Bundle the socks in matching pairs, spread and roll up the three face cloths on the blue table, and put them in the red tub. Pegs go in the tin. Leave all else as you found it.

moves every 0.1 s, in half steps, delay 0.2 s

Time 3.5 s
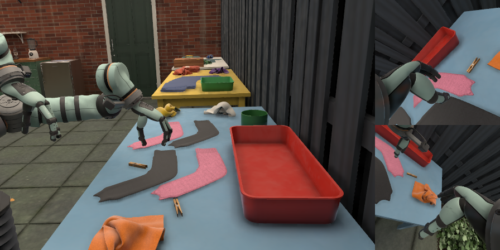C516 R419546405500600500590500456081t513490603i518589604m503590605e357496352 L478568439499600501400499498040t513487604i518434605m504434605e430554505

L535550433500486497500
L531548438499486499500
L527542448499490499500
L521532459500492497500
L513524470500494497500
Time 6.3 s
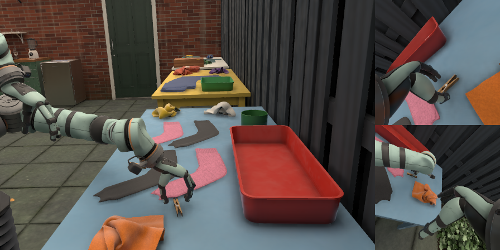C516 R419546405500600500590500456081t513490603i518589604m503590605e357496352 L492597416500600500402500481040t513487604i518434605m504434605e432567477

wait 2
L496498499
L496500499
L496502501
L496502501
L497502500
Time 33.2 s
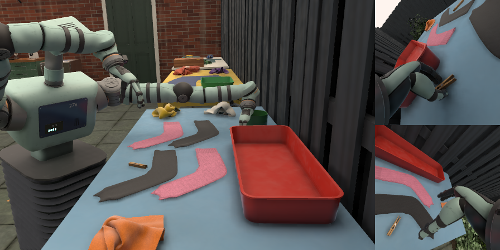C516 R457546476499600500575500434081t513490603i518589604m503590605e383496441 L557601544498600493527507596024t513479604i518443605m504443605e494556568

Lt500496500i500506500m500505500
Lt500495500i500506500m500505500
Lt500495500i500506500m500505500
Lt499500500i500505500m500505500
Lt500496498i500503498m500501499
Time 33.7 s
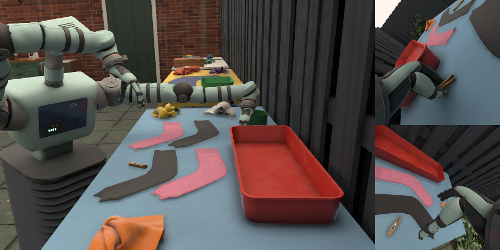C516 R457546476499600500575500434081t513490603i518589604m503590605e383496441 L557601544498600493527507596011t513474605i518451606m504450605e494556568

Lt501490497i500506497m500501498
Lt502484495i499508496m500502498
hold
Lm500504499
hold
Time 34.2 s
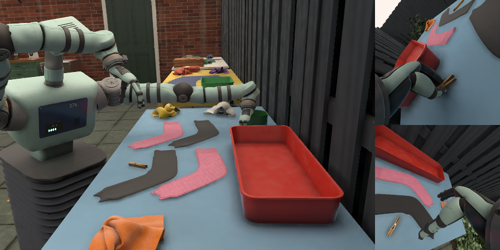C516 R457546476499600500575500434081t513490603i518589604m503590605e383496441 L557601544498600493527507596008t513473604i518453605m503451605e494556568

hold
hold
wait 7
L490494501
hold
hold
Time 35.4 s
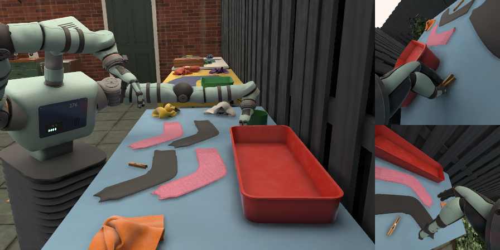C516 R457546476500600500575500434081t513490603i518589604m503590605e383496441 L557601544498600493527507596008t513473604i517453605m503451605e494556568

hold
L490484501500496500500e497524511
L489468503500494500500e494536523
L490454507497490500500e496524524
L490440510496486501500e497508525
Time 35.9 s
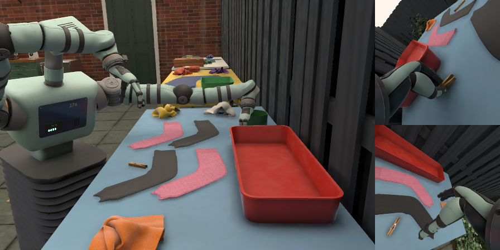C516 R457546476500600500575500434081t513490603i518589604m503590605e383496441 L557599544498600493525507597008t513472604i517453605m503451605e494558570

L493418516494478500500e499498533
L497404523493472501500t500487496e496486533
L501414530492468500500e497482531
L504436533492468500500e496488530
L510456538493468499500
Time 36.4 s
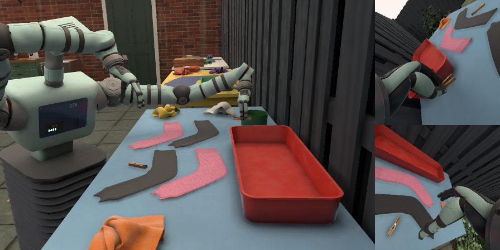C516 R456546476499600500575500434081t513490603i518589604m503590605e383496441 L557579548500599489506511599008t513473604i517453605m503451605e493561579

L516474544494468500500
L521480549496468499500
L526482554496466499500
L524484555496466499500
L524488555497468497500
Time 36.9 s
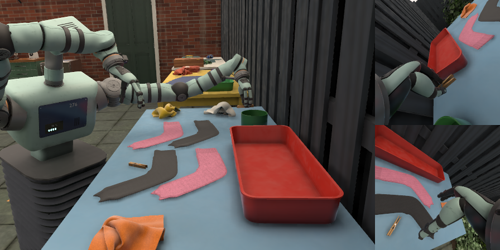C516 R457546476499600500575500434081t513490603i518589604m503590605e383496441 L562570560505599484475517595008t512472604i517453605m503451605e490559588

L524492552497468497500
L521494547497466497500
L519506541499466499500
L518516535500468497500
L514520528500472497500
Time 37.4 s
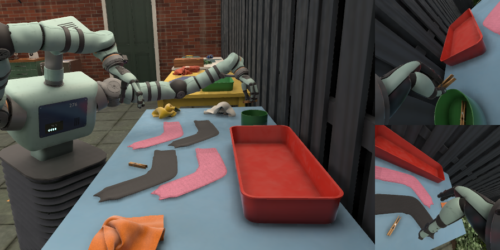C516 R457546476500600500575500434081t513490603i518589604m503590605e383496441 L570569574511598483446520582008t512472604i517453605m503451605e488557595

L510522521500478500500
L507520516500482500500
L503514508501488499500
L499504504501494499500
hold
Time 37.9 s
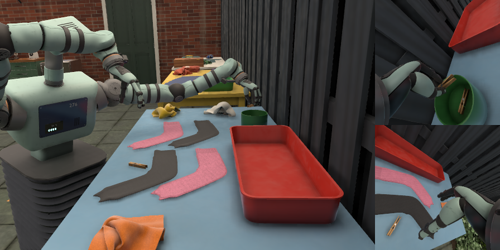C516 R457546476499600500575500434081t513490603i518589604m503590605e383496441 L575576581515598485430521568008t512472604i517453605m503451605e486562600

L496496499
hold
hold
Lt502487496m500504498
L497496500
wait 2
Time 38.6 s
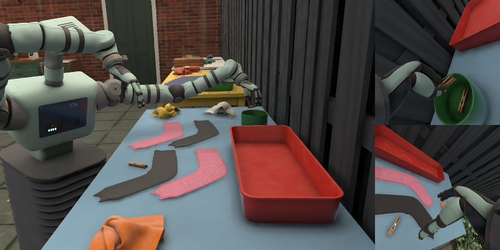C516 R457546476499600500575500434081t513490603i518589604m503590605e383496441 L575576581515598486429521567008t512473604i517453605m503451605e485563600

L496496499
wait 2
L496498499
L496502499
L496506501
L496508501500498500500
L496508499
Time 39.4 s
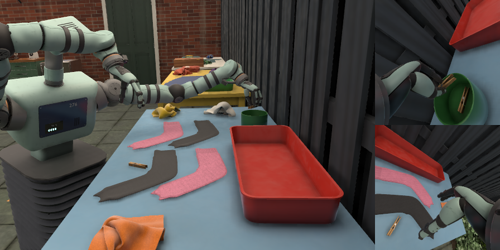C516 R457546476500600500575500434081t513490603i518589604m503590605e383496441 L576577581515598486429521567008t513473604i517453605m503452605e486563600

L496506499
L497506500
L497506500
L496506499
L494506500500498500500
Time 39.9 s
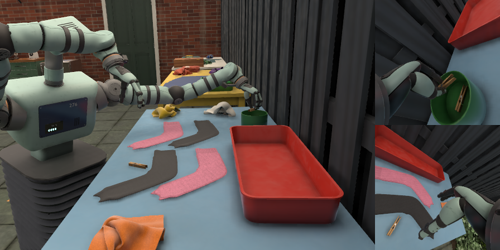C516 R457546476499600500575500434081t513490603i518589604m503590605e383496441 L576580581515598486428521566008t513473604i517453605m503452605e485565600

L496508501
L497508500
L496506499
L496506499
L497506500
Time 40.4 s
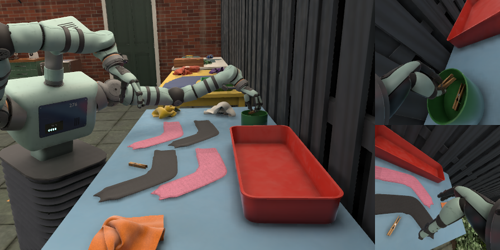C516 R457546476500600500575500434081t513490603i518589604m503590605e383496441 L576583581515598486428520566008t513473604i517453605m503452605e485567600

L497508500500498500500
L496508499
L496506499
L497506500
L497506500
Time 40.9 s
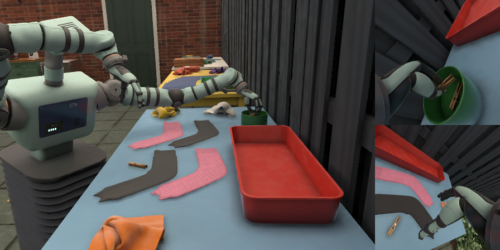C516 R457546476499600500575500434081t513490603i518589604m503590605e383496441 L576587581515598486427520565008t513473604i517453605m503452605e484569600

L496506499499498499500
L494504500
L496498501500500500500
hold
L496496499
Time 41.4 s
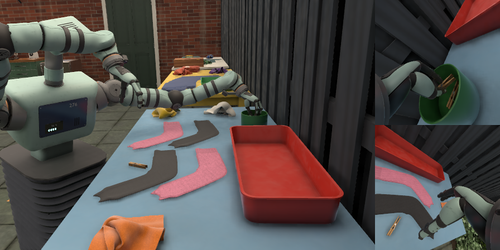C516 R457546476499600500575500434081t513490603i518589604m503590605e383496441 L576589581516598486426521564008t513473604i517453605m503452605e484570601

Lt500488496i500508497
Lt500494498i500504499m500502499
Lt500501500i500499500m500499500
hold
Lt500501500i500498500m500498500
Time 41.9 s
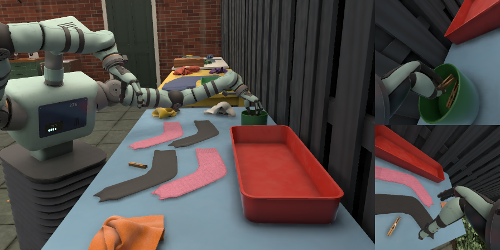C516 R457546476499600500575500434081t513490603i518589604m503590605e383496441 L576589581515598486427521565008t513473604i518453605m503451605e484570601

Lt500502500i500498500m500498500
Lt500504500i500496500m500496500
Lt500509500i500489500m500490500
Lt500510500i500487500m500488500
Lt500507500
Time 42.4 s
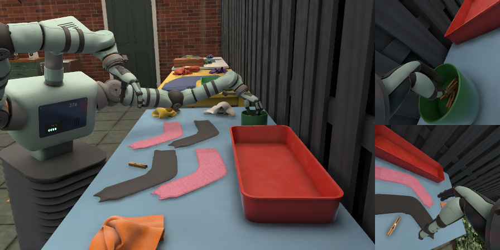C516 R457546476499600500575500434081t513490603i518589604m503590605e383496441 L576589581515598486427521565017t512477605i517448606m503447605e484570601

hold
hold
hold
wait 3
R494496494 L494482500
R491498489 L494464500
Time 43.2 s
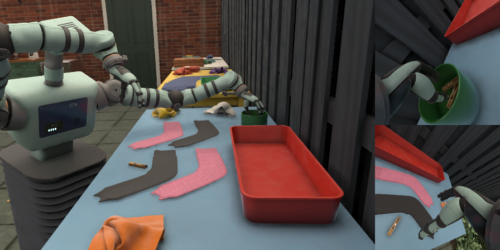C516 R457546476499600500575500434081t513490603i518589604m503590605e383496441 L576589581515598486427521565036t512486605i517437606m503436605e484570601

R486498483 L494446500499500499500
R482496476 L492434500
R477496469 L490430501500500497500
R474498466 L487432501500502497500
R473498465 L480448497500508500500
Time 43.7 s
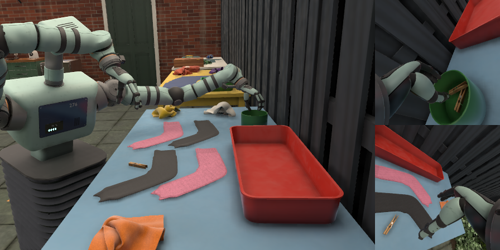C516 R454546472500600500575500434081t513490603i518589604m503590605e380496438 L576579581516598485427521564036t512486605i517437606m503436605e485565601

R473498465 L475460492501514501500
R472498466 L466468480503516503500
R470496468500500500500 L455470469504518501500
R470496468 L443472461504518501500
R467496468 L436474454503518503500
